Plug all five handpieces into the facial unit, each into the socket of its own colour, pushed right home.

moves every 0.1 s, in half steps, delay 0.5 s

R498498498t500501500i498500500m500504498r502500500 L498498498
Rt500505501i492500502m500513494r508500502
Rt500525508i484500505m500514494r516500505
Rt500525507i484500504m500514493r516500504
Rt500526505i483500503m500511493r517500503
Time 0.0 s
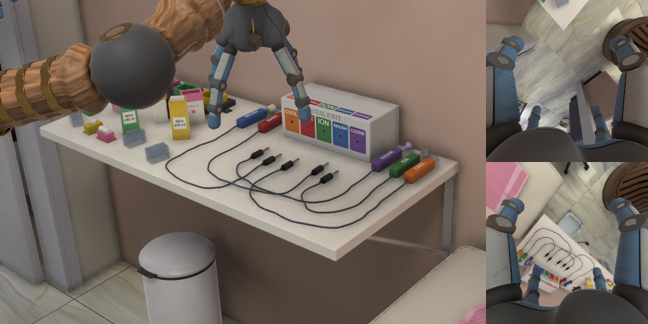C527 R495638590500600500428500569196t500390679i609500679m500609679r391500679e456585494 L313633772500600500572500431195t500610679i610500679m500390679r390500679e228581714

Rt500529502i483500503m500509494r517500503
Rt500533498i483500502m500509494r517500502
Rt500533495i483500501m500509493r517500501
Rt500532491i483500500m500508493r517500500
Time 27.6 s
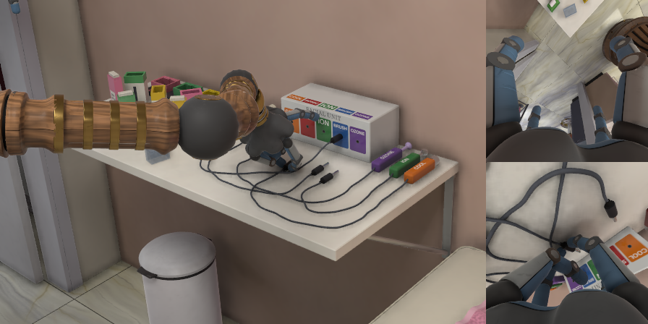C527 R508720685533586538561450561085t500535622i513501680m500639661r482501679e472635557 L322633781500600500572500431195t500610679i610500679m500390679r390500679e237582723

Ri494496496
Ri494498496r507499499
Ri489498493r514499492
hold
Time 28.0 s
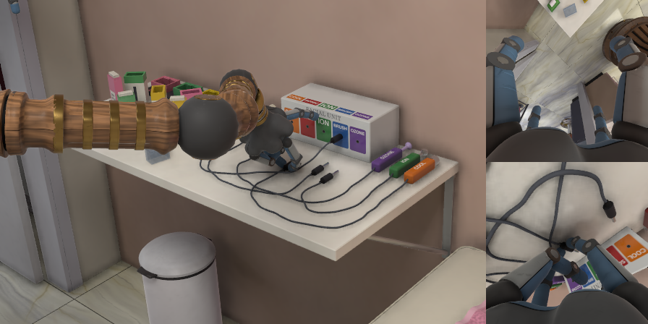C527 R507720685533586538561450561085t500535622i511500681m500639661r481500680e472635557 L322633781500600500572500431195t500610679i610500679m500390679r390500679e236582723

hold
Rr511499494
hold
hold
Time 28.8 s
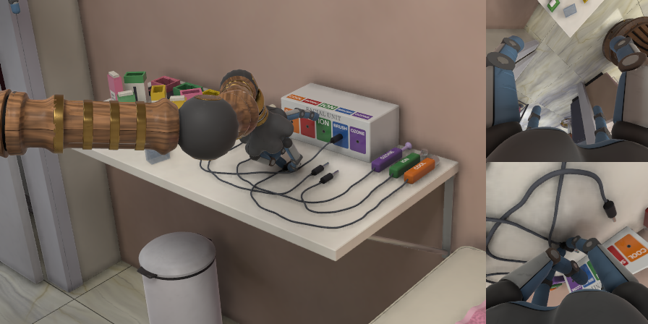C527 R508720685533586538561450561085t500535622i511500680m500639661r482500679e472635556 L322633781500600500572500431195t500610679i610500679m500390679r390500679e237582723

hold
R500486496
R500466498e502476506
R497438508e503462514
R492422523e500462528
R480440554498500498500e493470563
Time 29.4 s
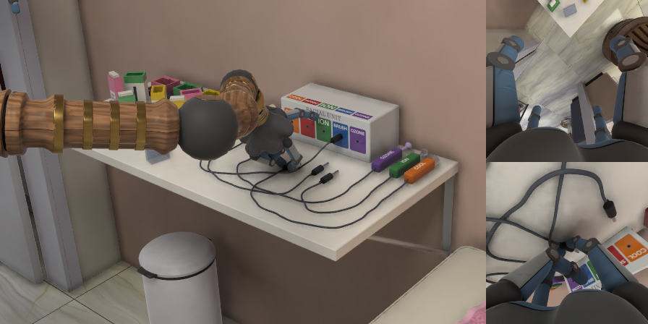C527 R508720685533586538561450561085t500535622i511500680m500639661r482500679e472635556 L322633781500600500572500431195t500610679i610500679m500390679r390500679e237582723

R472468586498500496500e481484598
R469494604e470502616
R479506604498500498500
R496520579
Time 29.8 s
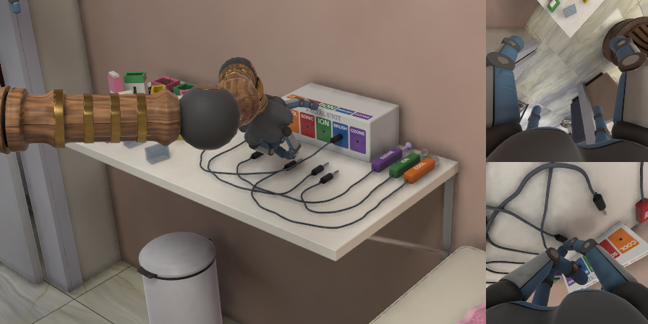C527 R507709688533586538561450561085t500535622i505498676m500639661r489499675e473628558 L322633781500600500572500431195t500610679i610500679m500390679r390500679e236581723

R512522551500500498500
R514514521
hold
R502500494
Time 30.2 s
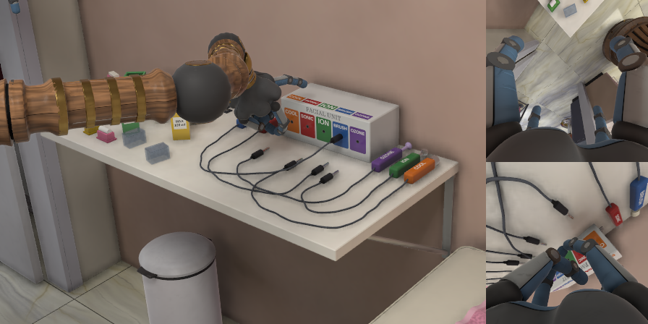C527 R502706709534587536560451563085t500535622i505498676m500639661r489499675e467627580 L322634781500600500572500431195t500610679i610500679m500390679r390500679e237582723

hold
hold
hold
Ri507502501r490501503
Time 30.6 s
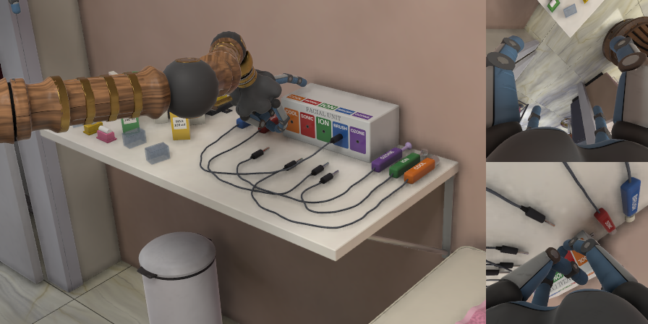C527 R503709716534587536560451563085t500535622i505498676m500639661r489499675e464630588 L322633781500600500572500431195t500610679i610500679m500390679r390500679e236581723

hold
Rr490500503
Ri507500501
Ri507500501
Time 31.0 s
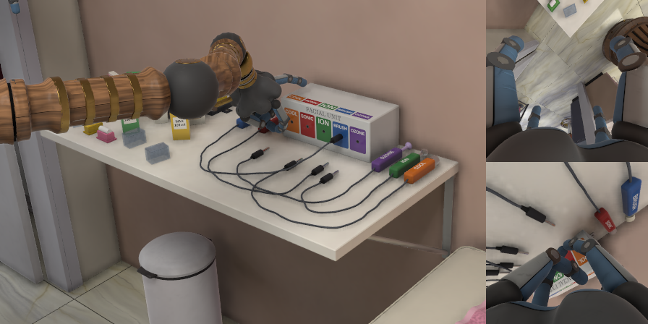C527 R503709716534587536560450563085t500535622i505498676m500639661r489499675e464630588 L322633781500600500572500431195t500610679i610500679m500390679r390500679e236582723

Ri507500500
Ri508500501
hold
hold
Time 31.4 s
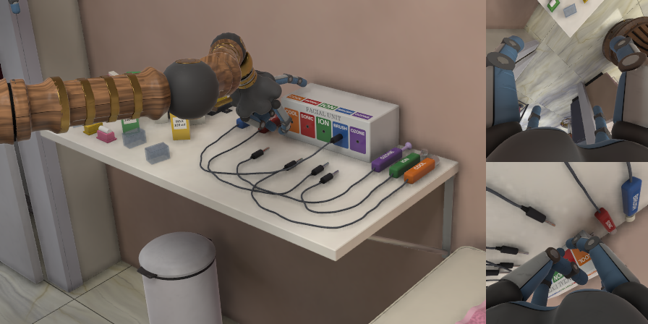C527 R503709716534587536560450563085t500535622i512500677m500639661r478500678e464630588 L322633781500600500572500431195t500610679i610500679m500390679r390500679e236581723

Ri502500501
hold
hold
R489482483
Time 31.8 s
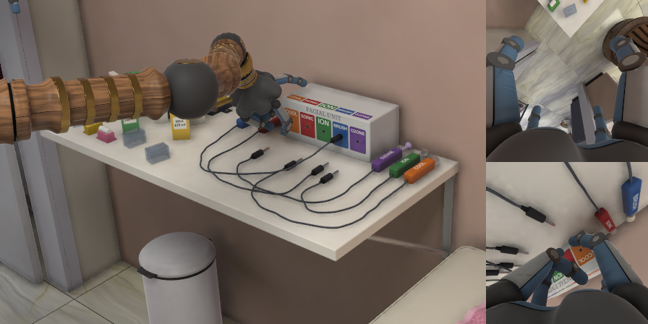C527 R503709716534587536560450563085t500535622i521500678m500639661r478500679e464630588 L322633781500600500572500431195t500610679i610500679m500390679r390500679e236581723

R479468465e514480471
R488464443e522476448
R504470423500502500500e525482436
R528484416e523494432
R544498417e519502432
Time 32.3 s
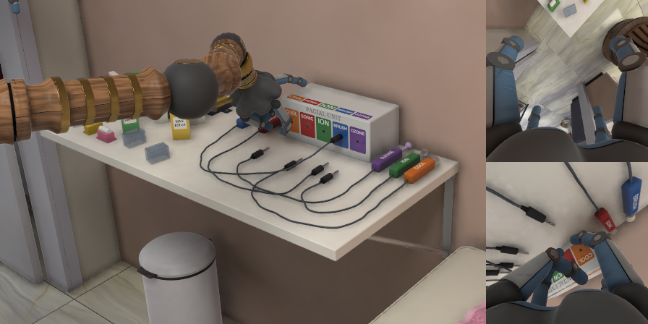C527 R503709716534587536560450563085t500535622i522500679m500639661r478500679e464629586 L322633781500600500572500431195t500610679i610500679m500390679r390500679e236582723

R543520423e514514441
R531536430e510520447
R514540451500502500500
R502538472
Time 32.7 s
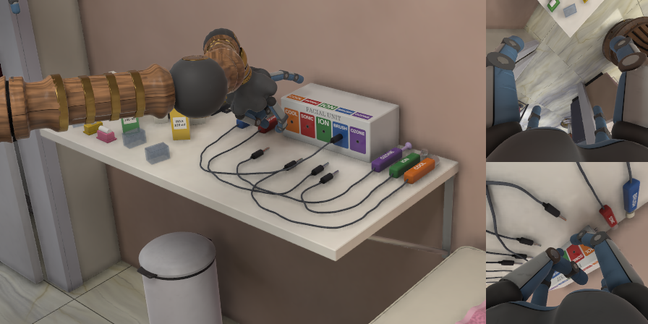C527 R502702703536586536560449562085t500535622i522500679m500639661r478500679e470624571 L322633781500600500572500431195t500610679i610500679m500390679r390500679e236581723

R497522488
R498508494
hold
hold
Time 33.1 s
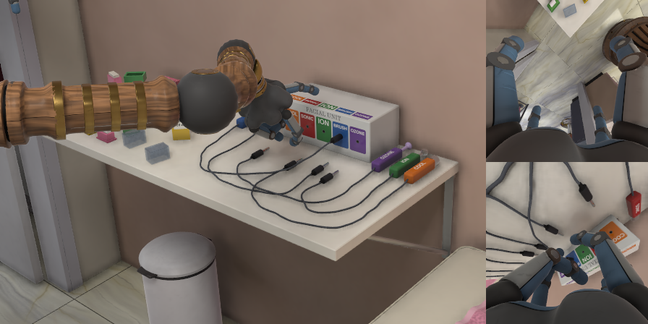C527 R510708687535586536560450562085t500535622i522500679m500639661r478500679e473628559 L322634781500600500572500431195t500610679i610500679m500390679r390500679e236582723

R500520496502500504500
R500540496504498506500e494532500
R500540498504498504500e494528502
R500526498e497516508
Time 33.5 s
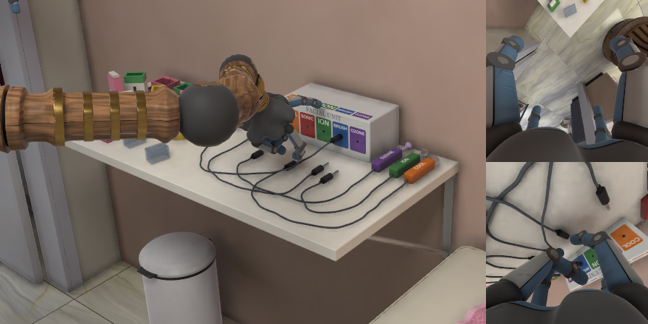C527 R510712685535586536560450562085t500535622i522500679m500639661r478500679e473630558 L322633781500600500572500431195t500610679i610500679m500390679r390500679e236581723

R498514498
hold
Rr499499501
Rr499498501
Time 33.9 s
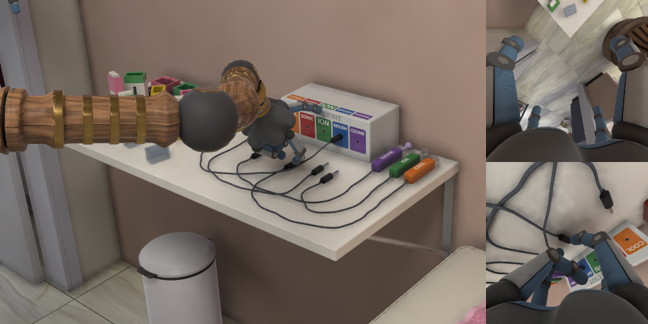C527 R510718685533587537561450561085t500535622i522500679m500639661r478500679e472634557 L322633781500600500572500431195t500610679i610500679m500390679r390500679e236581723

Ri493500499
Rr507498499
Ri493500499
Ri493500499
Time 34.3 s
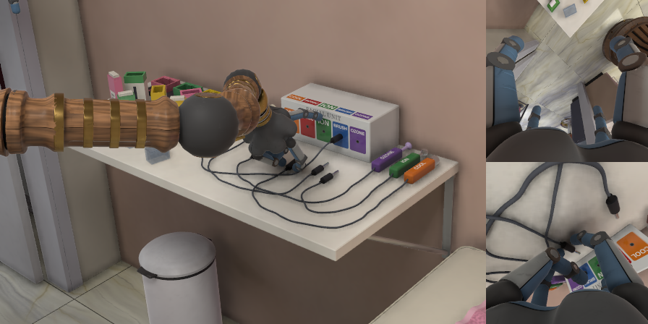C527 R510720685533586538561450561085t500535622i522500679m500639661r478501678e472635557 L322633781500600500572500431195t500610679i610500679m500390679r390500679e236581723

Ri493500499r503498500
Ri493500499
Ri493500499
hold
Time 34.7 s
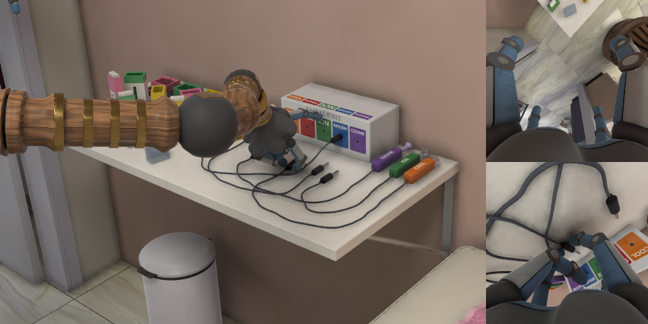C527 R510720685533586538561450561085t500535622i517500678m500639661r481501678e472635557 L322633781500600500572500431195t500610679i610500679m500390679r390500679e236581723

Ri493500499
Ri493499498
Ri491499497
Ri490498495
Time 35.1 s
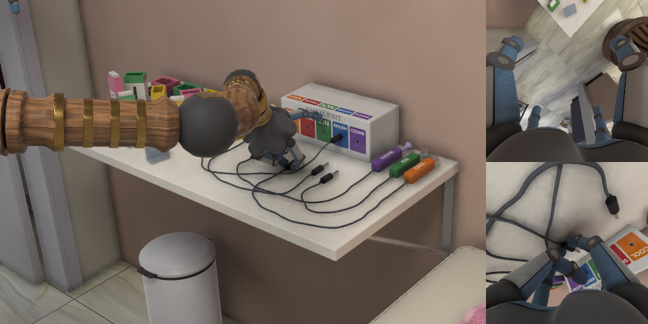C527 R509720685533586538561450561085t500535622i514500679m500639661r483501679e472635557 L322633781500600500572500431195t500610679i610500679m500390679r390500679e236581723

Ri490498494
Ri492499495r507499499
Ri486499492r515499492
Rr514499492
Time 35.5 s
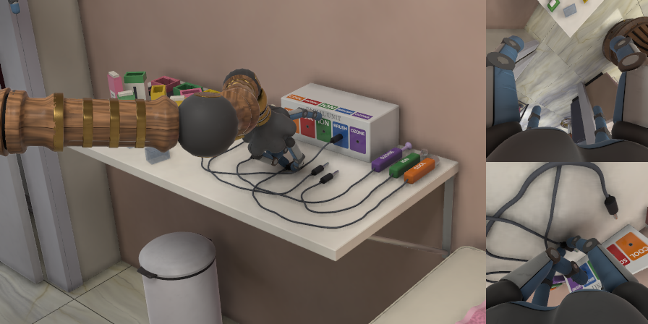C527 R509720685533586538561450561085t500535622i512500681m500639661r482501680e472634557 L322633781500600500572500431195t500610679i610500679m500390679r390500679e236581723

Ri485499491
hold
Rr513499493
hold
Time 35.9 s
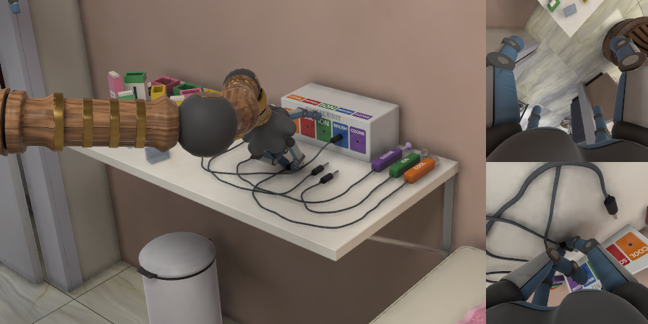C527 R509720685533586538561450561085t500535622i512500680m500639661r482500680e472634557 L322633781500600500572500431195t500610679i610500679m500390679r390500679e237581723

hold
hold
hold
R500490496
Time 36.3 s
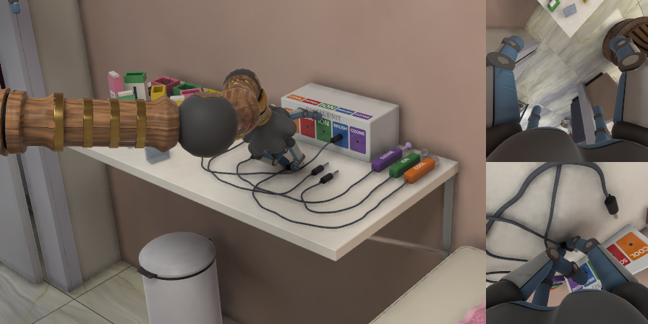C527 R509720685533586538561450561085t500535622i511500680m500639661r482500679e472634557 L322633781500600500572500431195t500610679i610500679m500390679r390500679e237581723

R500474496
R500452498
R496438506e503466510
R486438529
R476448556498498498500
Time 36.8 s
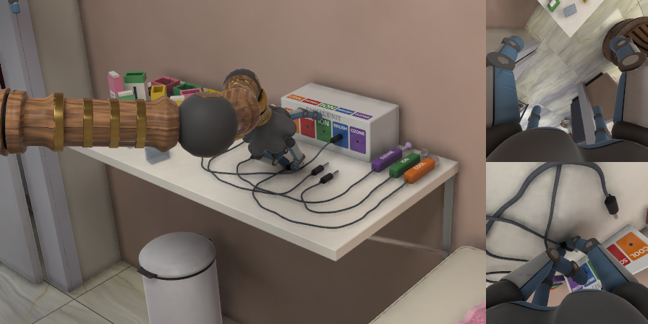C527 R509720685533587538561450561085t500535622i511500680m500639661r482500679e472634557 L322633781500600500572500431195t500610679i610500679m500390679r390500679e236581723

R469472574
R468490585498500498500e475498596
R474506584498500498500e469504599
R484512577500498496500e467514595
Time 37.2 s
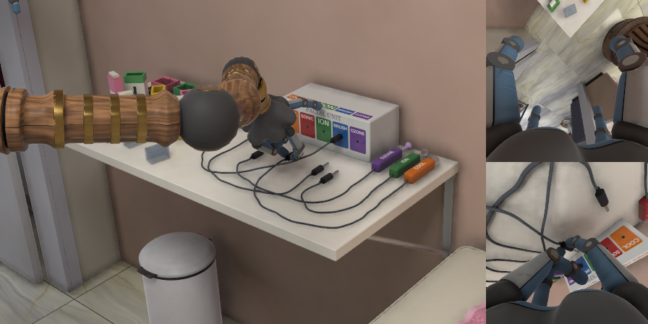C527 R509710687533586538561450561085t500535622i511499680m500639661r482499679e473628559 L322633781500600500572500431195t500610679i610500679m500390679r390500679e236581723

R500520558e469522574
R513520537e476518552
R511514515
hold
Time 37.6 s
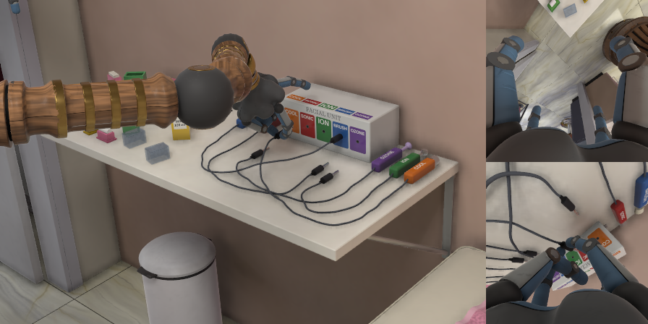C527 R503705704533587537560451563085t500535622i511499680m500639661r482499679e468626577 L322633781500600500572500431195t500610679i610500679m500390679r390500679e236581723

hold
hold
R502502500
R502504504
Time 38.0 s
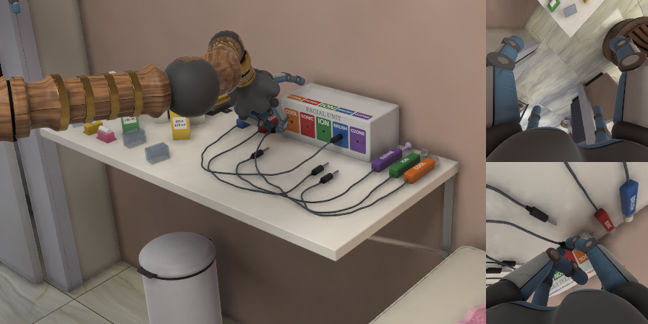C527 R503709716534587536559450563085t500535622i511499680m500639661r482499679e464629588 L322634781500600500572500431195t500610679i610500679m500390679r390500679e236581723

R504502506
R508498505
R511498507
R509498509
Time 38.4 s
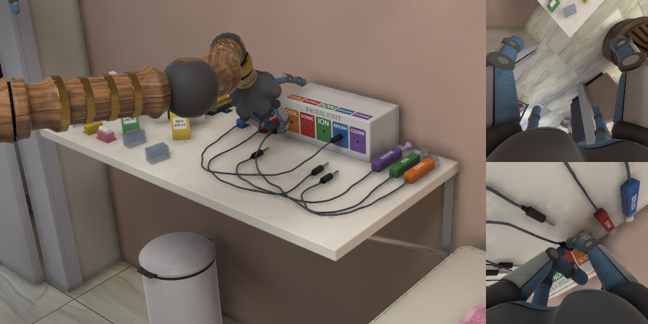C527 R503709716534586537559450563085t500535622i511499680m500639661r482499679e464629588 L322633781500600500572500431195t500610679i610500679m500390679r390500679e236581723

R506498504
hold
hold
hold
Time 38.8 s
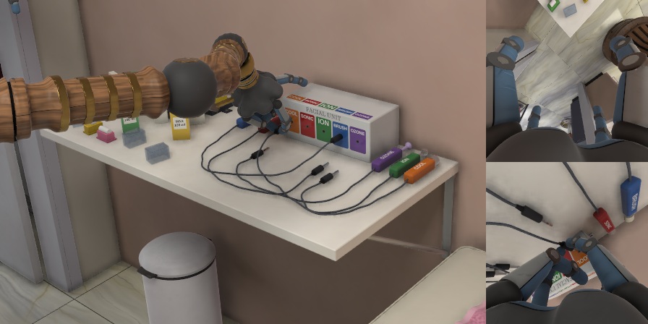C527 R505710718534587537559450563085t500535622i511499680m500639661r482499679e462630590 L322633781500600500572500431195t500610679i610500679m500390679r390500679e236581723

hold
hold
R504494504
R511490511
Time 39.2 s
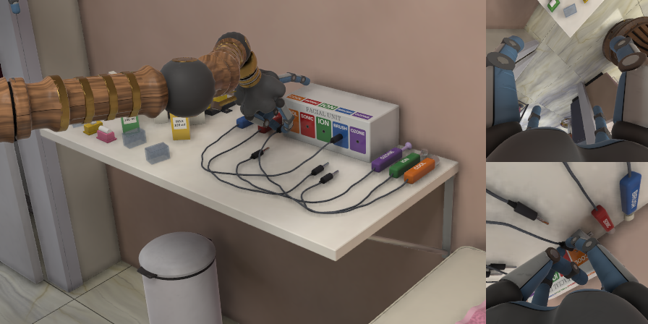C527 R506710719534586537559450563085t500535622i511499680m500639661r482500679e462630591 L322633781500600500572500431195t500610679i610500679m500390679r390500679e236581723

R513490515
R513494513
R509496507
hold
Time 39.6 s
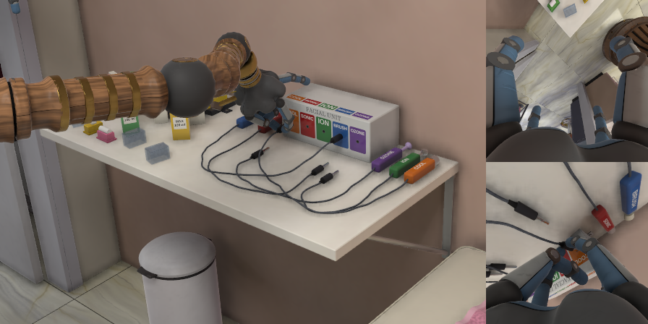C527 R506710719534586537559450563085t500535622i511499680m500639661r482500679e462630592 L322633781500600500572500431195t500610679i610500679m500390679r390500679e236581723

R500498496
R495500490
hold
R498498494500500500500
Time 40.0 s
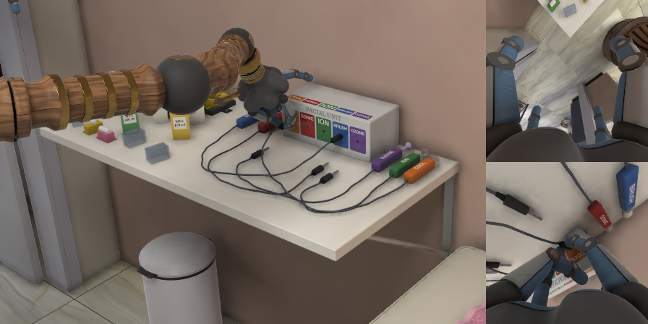C527 R508709722534587537559450563085t500535622i511495680m500639661r482496679e459631596 L322633781500600500572500431195t500610679i610500679m500390679r390500679e236581723

hold
hold
hold
hold
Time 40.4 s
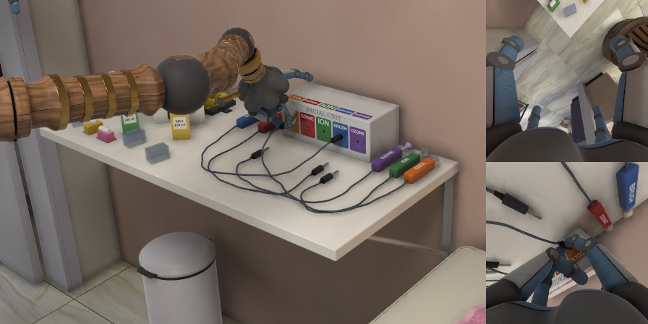C527 R508709722534586537559450563085t500535622i511498680m500639661r482499679e460631594 L322633781500600500572500431195t500610679i610500679m500390679r390500679e236581723

hold
hold
R500496494
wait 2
R500496496
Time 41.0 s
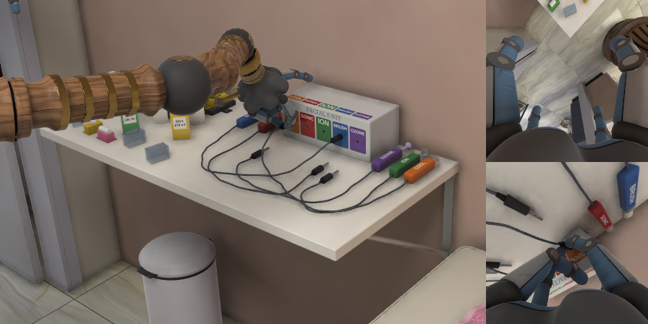C527 R508709722534587537559450563085t500535622i511498680m500639661r482499679e460631594 L322633781500600500572500431195t500610679i610500679m500390679r390500679e236581723

Ri507500501r495500500
Rr493500500
Ri507500501
Ri507500500r497500500
Ri507501500r501500500
hold
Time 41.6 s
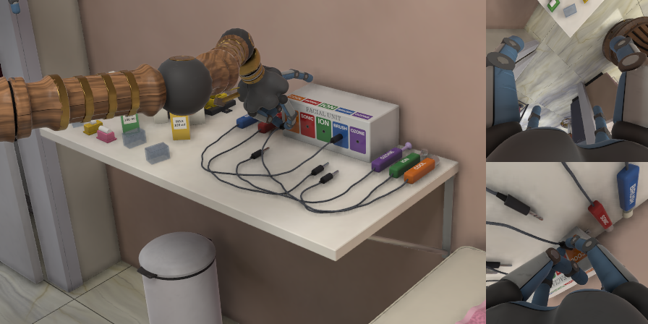C527 R508709722534587537559450563085t500535622i511499680m500639661r482500679e460631594 L322633781500600500572500431195t500610679i610500679m500390679r390500679e236581723

Ri502501499
hold
hold
hold
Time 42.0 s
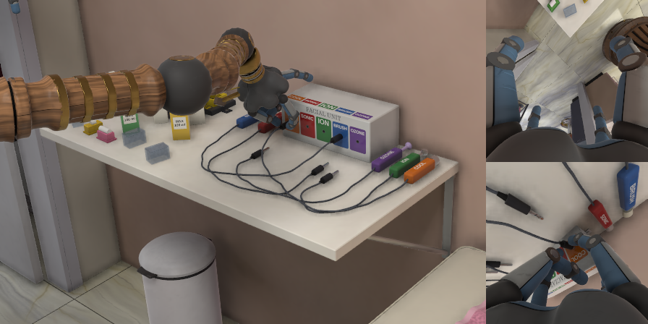C527 R508709721534587537559450563085t500535622i519499680m500639661r476500679e460630594 L322633781500600500572500431195t500610679i610500679m500390679r390500679e236581723

hold
hold
R491508485
R484518475e505508490
R488514479e504504494
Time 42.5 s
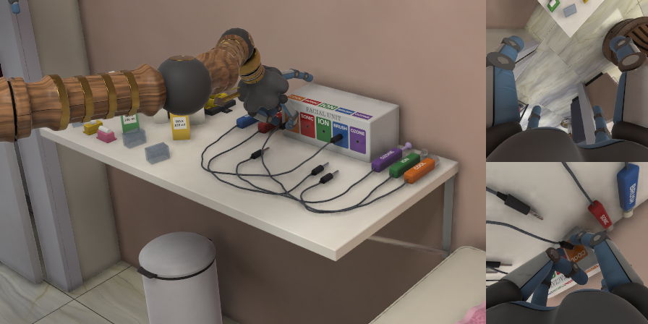C527 R508709721534587537559450563085t500535622i522500679m500639661r478500679e460630594 L322633781500600500572500431195t500610679i610500679m500390679r390500679e236581723

hold
hold
hold
hold
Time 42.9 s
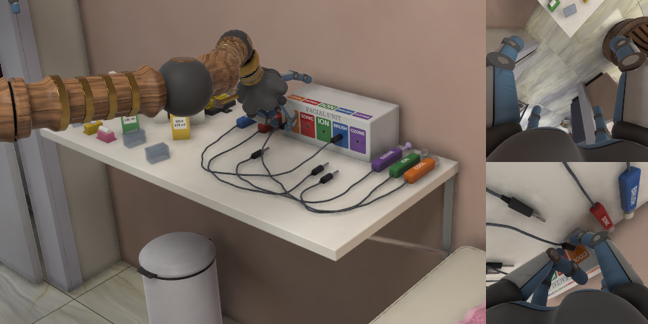C527 R506711719534587536559450563085t500535622i522500679m500639661r478500679e462631592 L322633781500600500572500431195t500610679i610500679m500390679r390500679e236581723

hold
Ri489500495r512500495
Ri486500492r514500492
Ri486500492r514500492
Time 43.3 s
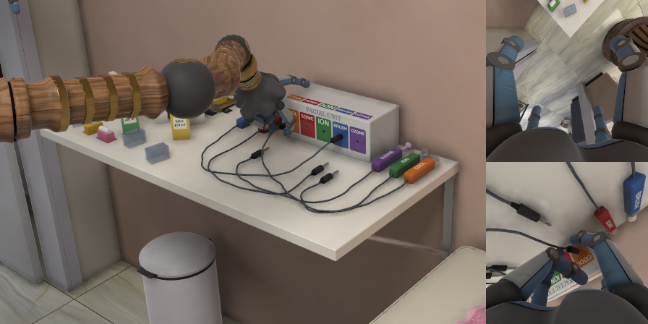C527 R506711718534587537559450563085t500535622i522500679m500639661r478500679e462631591 L322633781500600500572500431195t500610679i610500679m500390679r390500679e236581723

Ri487500492r514500491
R498498496i488500492r513500491
Ri487501491
hold
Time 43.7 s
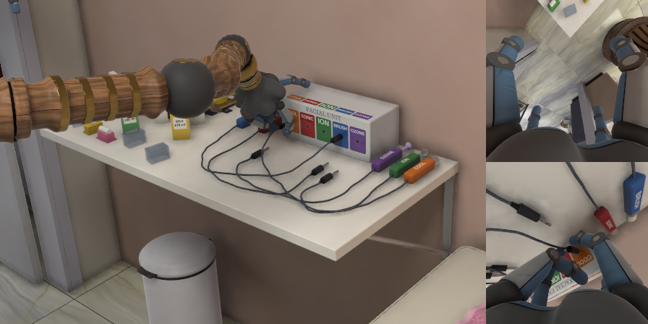C527 R506711718534587537559450563085t500535622i514500675m500639661r487500675e462631591 L322633781500600500572500431195t500610679i610500679m500390679r390500679e236581723

Ri488500492
hold
hold
R511494509
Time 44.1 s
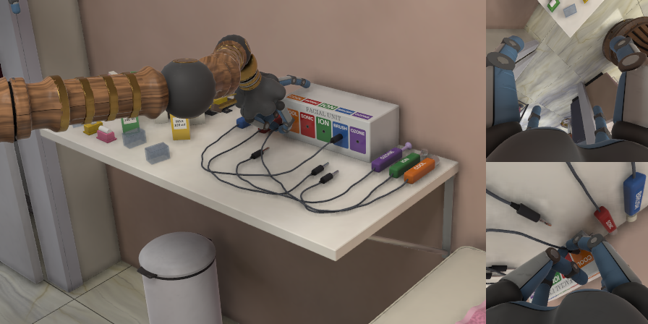C527 R506712718534587537559450563085t500535622i510500673m500639661r489500673e462631591 L322633781500600500572500431195t500610679i610500679m500390679r390500679e236581723

R522494520500502500500
R528494526
R528494528
R522494520
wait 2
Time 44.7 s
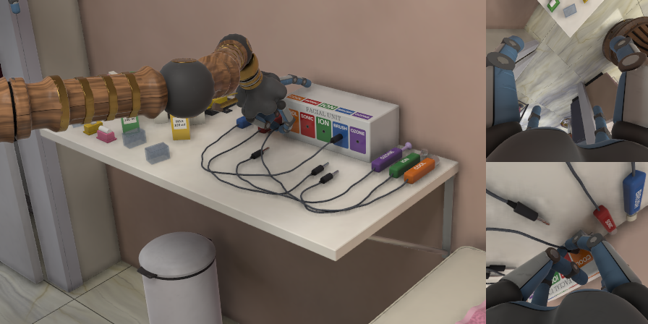C527 R507711720534587536560450563085t500535622i510495672m500639661r489495673e460631594 L322633781500600500572500431195t500610679i610500679m500390679r390500679e236581723

R510498505
R502500498
R493502488
R489502483e509500485
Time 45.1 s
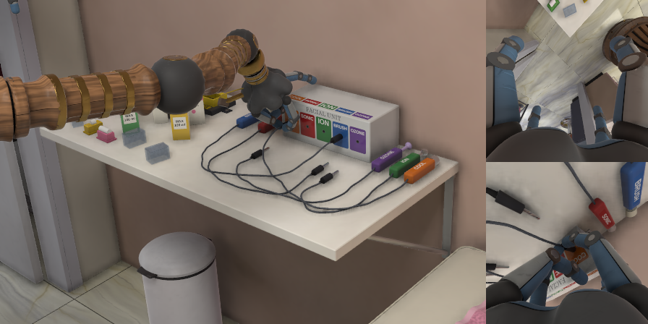C527 R510711723534587535560451563085t500535622i510489671m500639661r489489672e457632599 L322633781500600500572500431195t500610679i610500679m500390679r390500679e237581723

R487502481e509494485
R489498485e504498496
Ri488500492r513499492
R496496494i488497492
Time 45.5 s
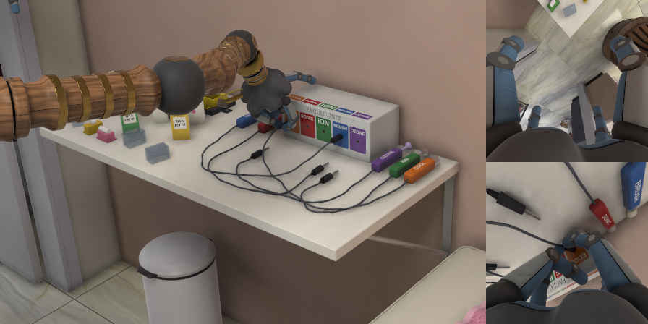C527 R509711722534587536560451563085t500535622i510494672m500639661r489494672e459632597 L322633781500600500572500431195t500610679i610500679m500390679r390500679e237581723

hold
Ri507500500r493500500
hold
Rr493500500
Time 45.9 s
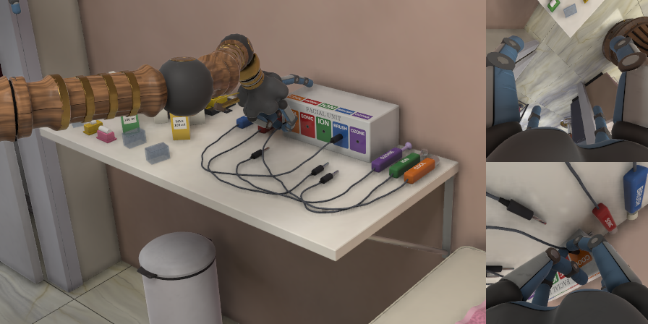C527 R508712721535587536560450563085t500535622i510501672m500639661r489501673e461631594 L322633781500600500572500431195t500610679i610500679m500390679r390500679e236581723

Ri508500501r492500501
Ri508499504r492499504
Ri503499503r497499503
Ri499499502r502499502
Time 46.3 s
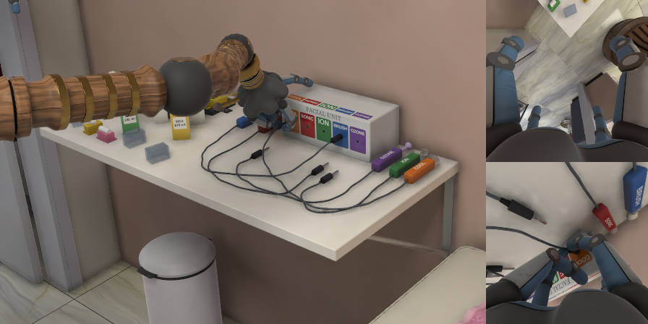C527 R507712720534587536560450563085t500535622i514501672m500639661r486501672e461631593 L322633781500600500572500431195t500610679i610500679m500390679r390500679e236581723

Ri498500501r502499501
Ri499500502r500499502
Ri501500502r499500502
Ri501500502r499500502
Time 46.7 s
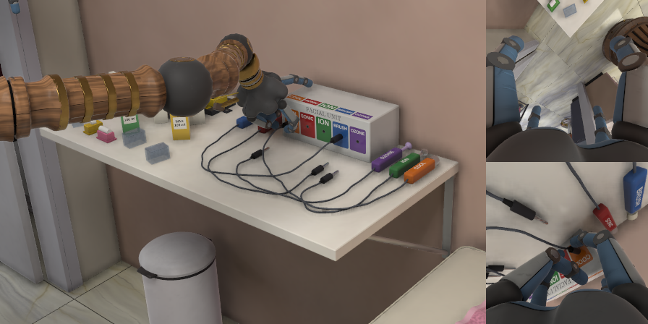C527 R507712720534587536560450563085t500535622i522501675m500639661r477501676e461631593 L322633781500600500572500431195t500610679i610500679m500390679r390500679e236581723

hold
hold
R487478483
R477458464
R492450438502500498500
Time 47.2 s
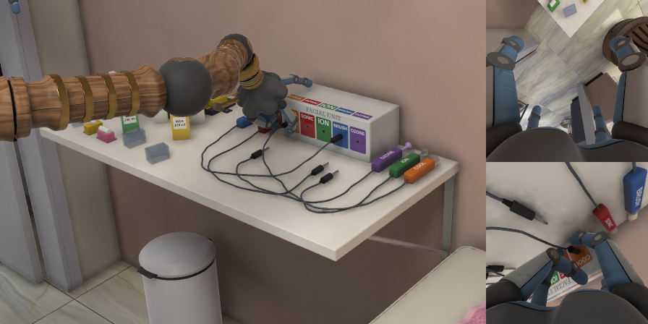C527 R507712720534587536560450563085t500535622i522500678m500639661r478500678e461631593 L322633781500600500572500431195t500610679i610500679m500390679r390500679e236581723

R514458419504498496500e536478417
R540478409506498496500e534490409
R555494408508498495500e528506410
R564504409508498493500e522510410
R564506411508498493500e516512413
